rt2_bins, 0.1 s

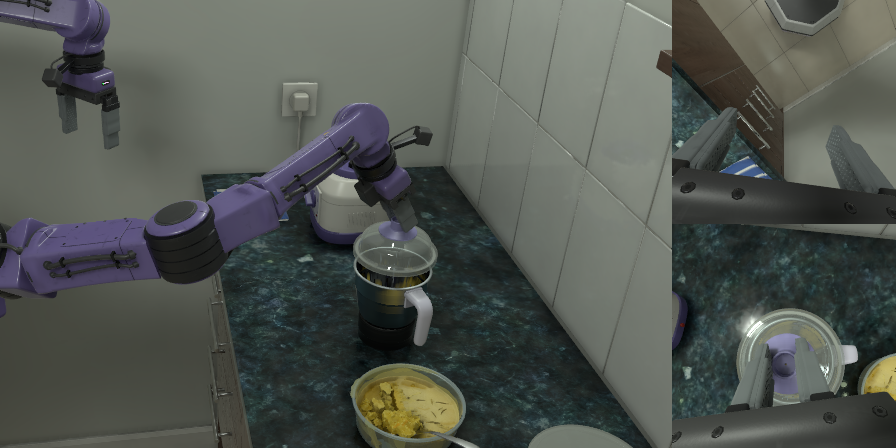R 583 -618 1153, 46 -21 -86, -42 -91 0, 25. L 420 -60 1199, 0 0 -100, 0 100 0, 94. Camera -552 -1147 1837, 75 44 -49, 53 -84 7

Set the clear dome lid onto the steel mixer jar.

0 128 128 128 128 128 128 212 128 128 128 128 128 128 0
